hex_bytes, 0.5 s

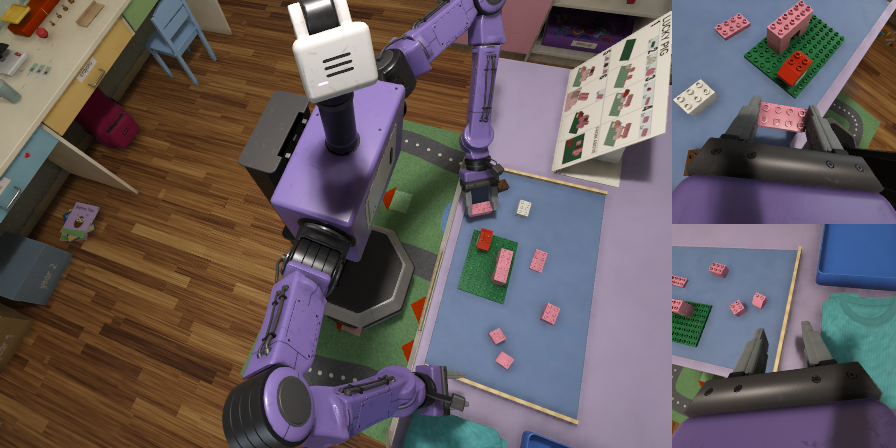R 167 931 -48, 71 71 -2, -2 0 -100, 48. L 303 1014 436, 12 69 -71, -98 0 -17, 62. Base. Camera 1077, -12 92 37, 99 13 0

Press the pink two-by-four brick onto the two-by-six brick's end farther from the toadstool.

8008008008008008007C3BBE79990EA8C800583713800800800
